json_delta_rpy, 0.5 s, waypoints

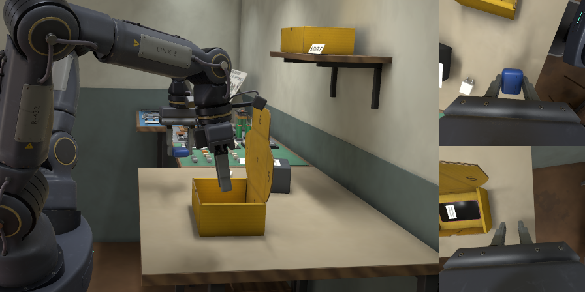R 447 -170 142, 17 -1 -98, -2 -100 0, 26. L 393 268 115, 0 0 -100, -99 -13 0, 43. Base. Camera 287 -1143 404, 15 97 -19, 99 -14 3

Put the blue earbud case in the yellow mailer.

{"right": {"position": {"x": 0.2, "y": 0.0, "z": -0.2}}, "left": {"position": {"x": 64.0, "y": -179.2, "z": 4.1}, "rotation": {"roll": -0.3, "pitch": -0.1, "yaw": 0.1}, "grip": 0.35}, "base": {"forward": 0.0, "left": -0.1, "turn_left": 0.0}}
